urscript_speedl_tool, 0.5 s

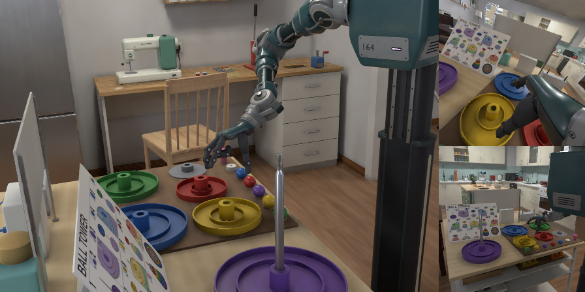R 5 477 1205, -14 88 -45, -89 -31 -34, 96, tips 15 -12 123, 24 105 124, 6 106 125, -10 40 66, -22 39 60. Base. Camera 616, -1 33 95, 100 5 0

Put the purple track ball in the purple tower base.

speedl(in_tool([-0.015, -0.057, -0.004, -0.01, -0.05, 0.40]), a=5)
rq_move(51)
set_thumb([0.000, 0.027, 0.002])
set_index([0.001, -0.034, 0.003])
set_middle([0.001, -0.029, 0.000])
set_ring([0.000, 0.000, 0.000])
set_little([0.000, 0.000, 0.000])
set_base([0.000, 0.000, 0.000])
